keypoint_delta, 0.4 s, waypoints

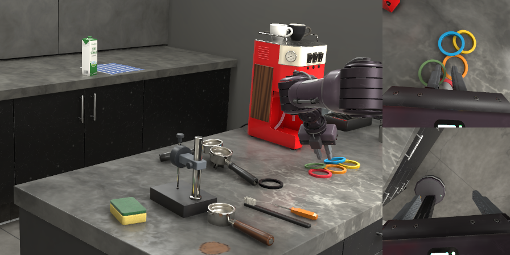R 889 276 1600, 0 100 0, 100 0 3, 110. L 452 588 1895, 38 81 44, 87 -17 -46, 22. Camera 637, 1 26 96, 100 -5 0

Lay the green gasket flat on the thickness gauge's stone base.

R500500500 L501522498501499499502499499
